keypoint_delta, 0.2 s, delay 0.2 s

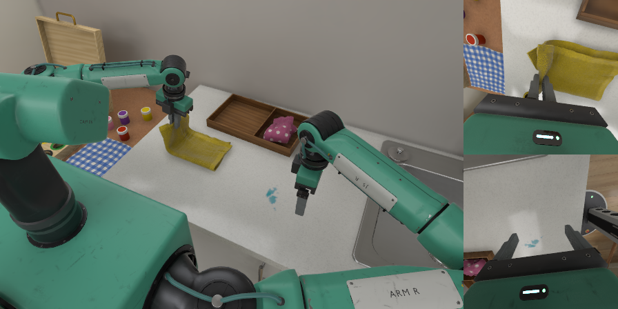R 171 635 488, 0 100 -1, -43 -1 -90, 100. L -211 666 821, -15 99 7, 87 16 -46, 8. Base. Camera 757, -2 71 71, 100 3 0

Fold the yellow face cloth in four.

R500500500 L587489455464494518473489513 B500500500
